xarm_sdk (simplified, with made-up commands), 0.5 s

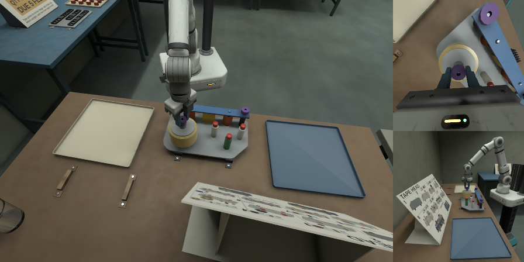R 497 -111 154, 0 0 -100, -55 83 0, 33. Base. Camera 980 -186 721, -59 16 -79, 24 97 2
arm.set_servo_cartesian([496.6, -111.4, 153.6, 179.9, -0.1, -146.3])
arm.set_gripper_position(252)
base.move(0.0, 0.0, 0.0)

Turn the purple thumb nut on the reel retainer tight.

arm.set_servo_cartesian([496.6, -110.9, 153.3, 179.9, 0.0, -181.5])
arm.set_gripper_position(206)
base.move(-0.2, 0.0, 0.0)
